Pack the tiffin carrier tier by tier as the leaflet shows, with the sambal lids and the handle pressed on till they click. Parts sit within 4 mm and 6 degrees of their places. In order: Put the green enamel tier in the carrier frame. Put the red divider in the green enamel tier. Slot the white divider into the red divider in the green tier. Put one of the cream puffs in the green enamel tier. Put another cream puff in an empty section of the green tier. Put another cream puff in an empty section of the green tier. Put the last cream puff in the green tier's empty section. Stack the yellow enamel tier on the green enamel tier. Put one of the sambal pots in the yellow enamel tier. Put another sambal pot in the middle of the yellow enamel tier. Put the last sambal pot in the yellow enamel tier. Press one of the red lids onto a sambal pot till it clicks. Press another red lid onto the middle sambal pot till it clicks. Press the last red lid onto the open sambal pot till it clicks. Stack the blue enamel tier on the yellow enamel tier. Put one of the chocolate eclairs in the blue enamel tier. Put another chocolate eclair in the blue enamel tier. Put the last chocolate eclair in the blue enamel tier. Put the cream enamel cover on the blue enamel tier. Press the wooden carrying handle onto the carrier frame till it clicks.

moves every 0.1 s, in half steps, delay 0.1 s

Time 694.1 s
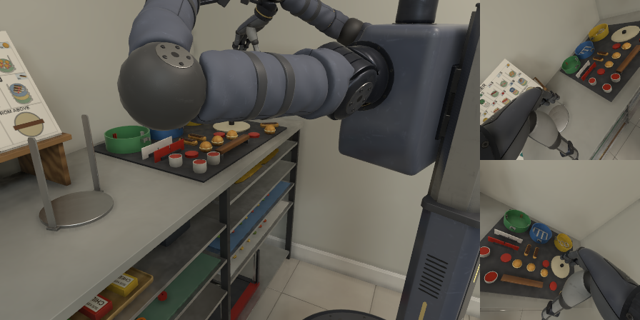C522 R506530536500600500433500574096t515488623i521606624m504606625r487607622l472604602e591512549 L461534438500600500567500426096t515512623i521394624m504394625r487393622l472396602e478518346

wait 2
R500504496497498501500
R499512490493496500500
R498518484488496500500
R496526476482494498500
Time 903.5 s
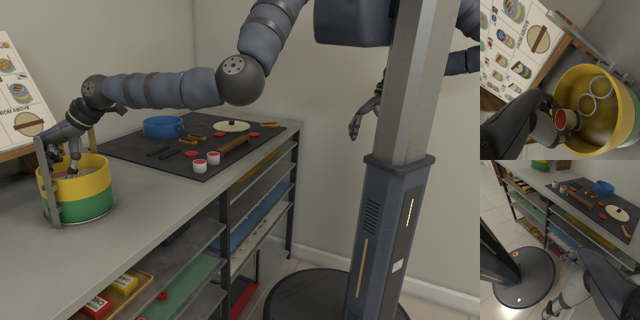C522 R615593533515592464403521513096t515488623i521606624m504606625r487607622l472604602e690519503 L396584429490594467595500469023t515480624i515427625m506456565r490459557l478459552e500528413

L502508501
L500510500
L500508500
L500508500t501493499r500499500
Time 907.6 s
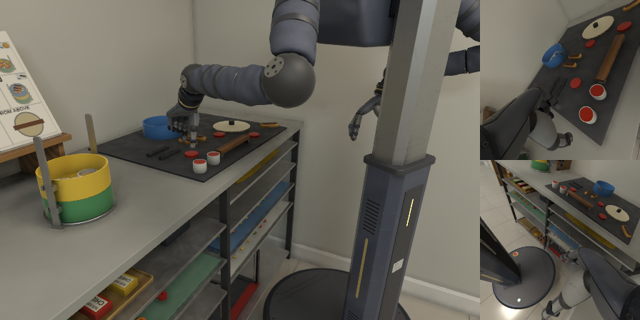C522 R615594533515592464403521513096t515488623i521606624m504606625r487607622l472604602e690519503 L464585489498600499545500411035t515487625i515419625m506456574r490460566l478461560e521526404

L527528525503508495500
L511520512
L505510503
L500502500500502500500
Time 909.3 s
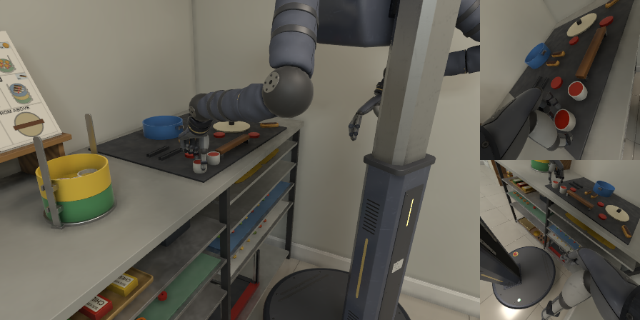C522 R615593533515592464403521513096t515488623i521606624m504606625r487607622l472604602e690519503 L469604494500600500540500408035t515487625i515419625m506456574r490460566l478461560e522533410

hold
Lt500496500i500504500
Lt500495500i500505500
Li500505500
Lt500496500i500505500
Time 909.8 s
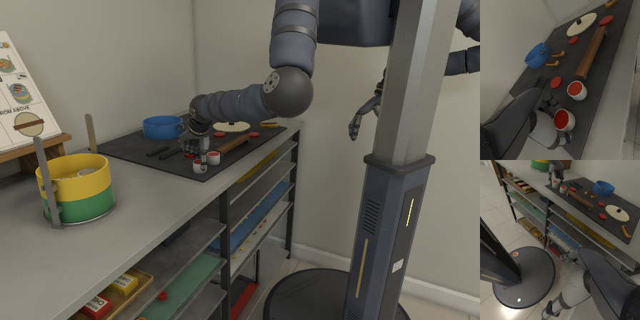C522 R615594533515592464403521513096t515488623i521606624m504606625r487607622l472604602e690519503 L469604494500600500540500408029t515484625i515423625m506456574r490460566l478461560e522533410

Lt500496500i500505500
Lt500496500i500505500
Lt500499500i500501500
Lt500496499i501504499r500500499l501500499
Lt500493499i501508499m500500497r500500497l501500497
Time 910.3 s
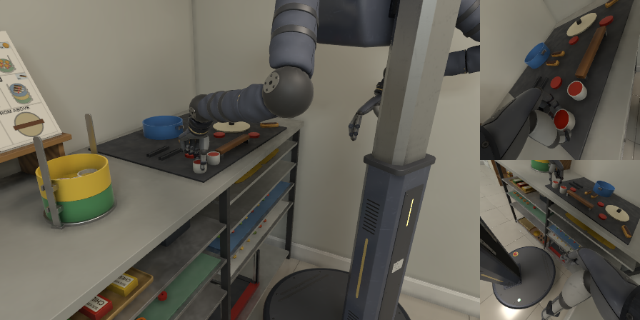C522 R615594533515592464403521513096t515488623i521606624m504606625r487607622l472604602e690519503 L469604494500600500540500408025t515481625i515426626m506456574r490460566l479461559e522533410

L500490500
L500478500t500493499i500508499m500500497r500500497l501500497
L500464500t500492499m500500497r500500497l501500497
L500458500t501492499m500500497
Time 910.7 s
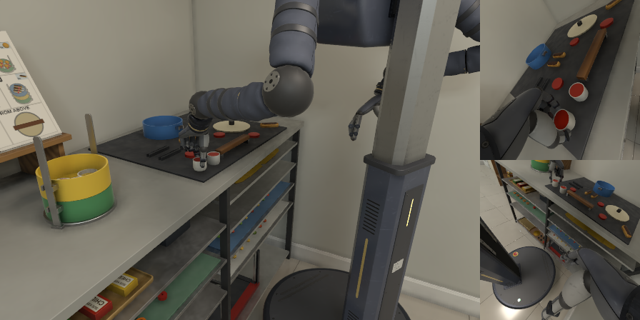C522 R615594533515592464403521513096t515488623i521606624m504606625r487607622l472604602e690519503 L469599494500600500540500408024t515481624i515428626m506456570r490460562l479461555e522531409

L500456500m500500497r500500497l500499498
L500460500
L499470502m500500497r500499498l500499499
L499480502
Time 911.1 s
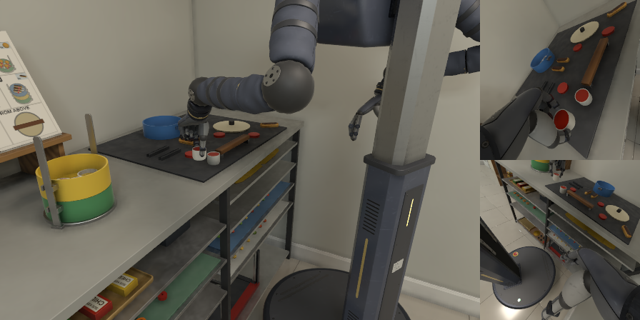C522 R615594533515592464403521513096t515488623i521606624m504606625r487607622l472604602e690519503 L469591494500600500540500408024t515480625i515428626m506456567r490460559l479460553e521529407

L500490500
Lm500499499r500499499l500499499
hold
hold
Le517512511
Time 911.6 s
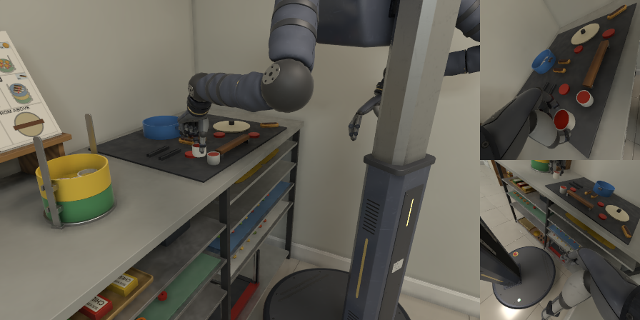C522 R615593533515592464403521513096t515488623i521606624m504606625r487607622l472604602e690519503 L469590494500600500540500408024t515480625i515428626m506455565r490458558l479459552e521529406

Le540530526
Le555542540
Le558544550
Le557542556
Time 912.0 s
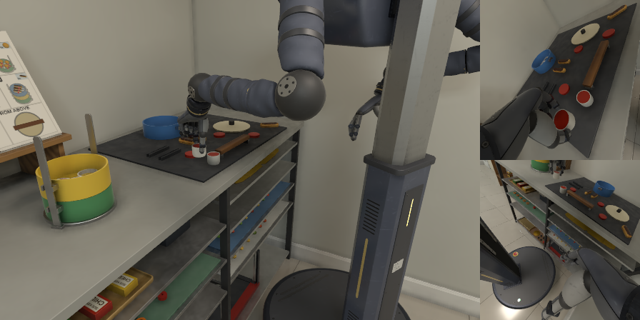C522 R615593533515592464403521513096t515488623i521606624m504606625r487607622l472604602e690519503 L469590494500600500540500408024t515480625i515428626m506455565r490458558l479459552e531537414

Le554540561
Le550538566
Le542530560
hold
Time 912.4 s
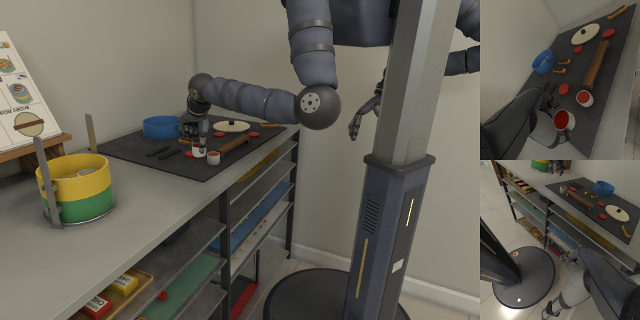C522 R615594533515592464403521513096t515488623i521606624m504606625r487607622l472604602e690519503 L469590494500600500540500408024t515480625i515428626m506455565r490458558l479459552e540543424

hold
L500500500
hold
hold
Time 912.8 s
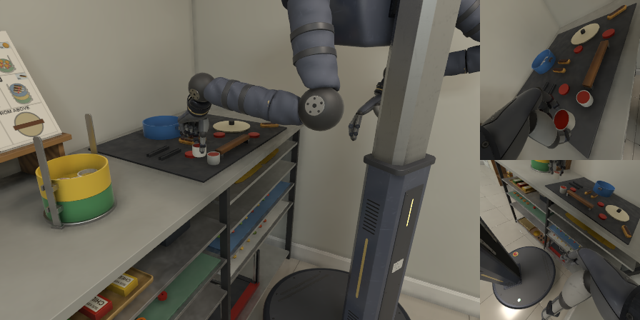C522 R615593533515592464403521513096t515488623i521606624m504606625r487607622l472604602e690519503 L469590494500600500540500408024t515480625i515428626m506455565r490458558l479459552e543545428

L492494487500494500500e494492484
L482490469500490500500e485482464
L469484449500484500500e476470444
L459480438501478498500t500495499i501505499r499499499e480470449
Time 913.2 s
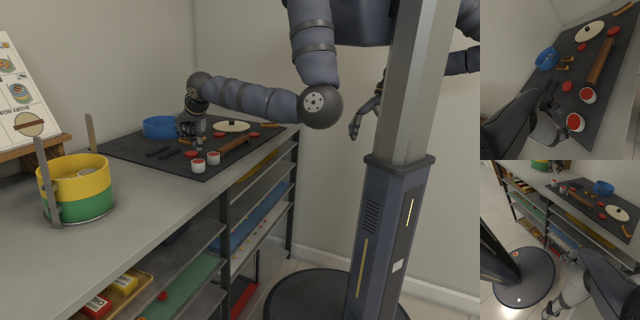C522 R615594533515592464403521513096t515488623i521606624m504606625r487607622l472604602e690519503 L466588488500600499546500411014t516473624i516434625m506455565r490458558l479459552e540541421

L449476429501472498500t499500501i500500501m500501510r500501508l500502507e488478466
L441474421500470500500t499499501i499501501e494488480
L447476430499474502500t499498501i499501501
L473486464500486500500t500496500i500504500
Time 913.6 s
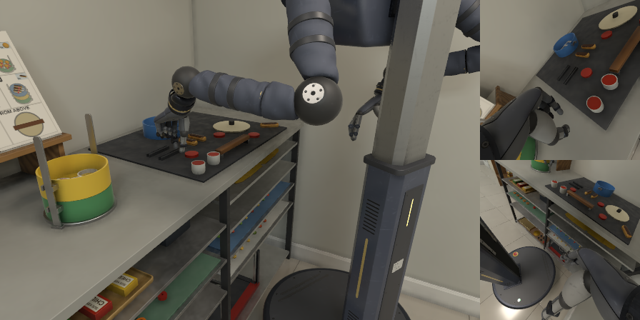C522 R615594533515592464403521513096t515488623i521606624m504606625r487607622l472604602e690519503 L454583473500600500563500422011t515472624i515436625m506456574r490459566l478461559e538538415

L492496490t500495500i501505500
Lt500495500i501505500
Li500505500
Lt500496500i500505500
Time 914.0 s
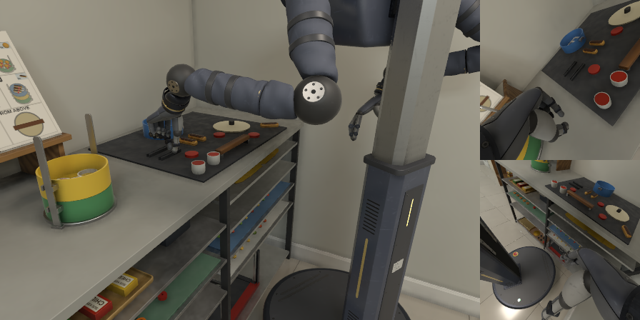C522 R615593533515592464403521513096t515488623i521606624m504606625r487607622l472604602e690519503 L453582471500600500564500423002t515466624i516442626m506456574r490459566l478461559e537537415

L500500500t500495500i501505500
Li501505500
L502500501t500504500i500498500
L510504514t499514500i498485500
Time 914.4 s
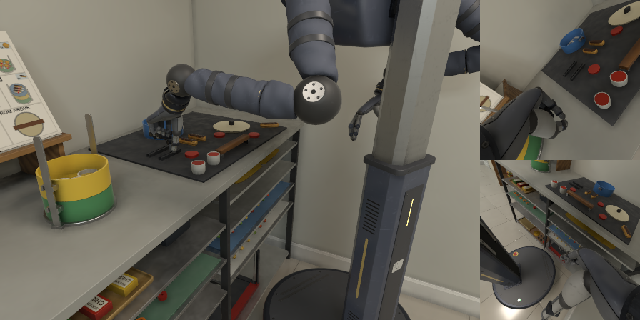C522 R615593533515592464403521513096t515488623i521606624m504606625r487607622l472604602e690519503 L453582471500600500564500423000t515463624i517446626m506456574r490459566l478461559e537538415

L521510530500504500500t499521500i498476500
L537518550500506500500t500520500i499477500e506498499
L547524564500508500500e506498499
L549526568500508500500e502500501
